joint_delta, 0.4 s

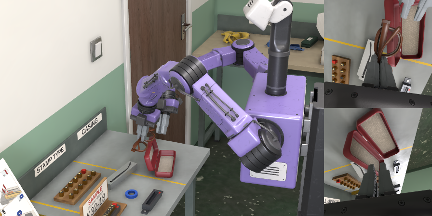R joints 107 65 67 111 103 68 117, 473 -170 132, 1 55 -83, -98 16 10, 10. L joints 134 -8 43 85 129 54 -53, 519 -71 153, 20 -11 -97, -97 11 -22, 6. Torso joints 732. Base. Camera -28 1593 1074, 25 -87 -42, -96 -27 -1

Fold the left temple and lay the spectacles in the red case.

R468641425682360415471490 L418411553419465638655499 B500500500
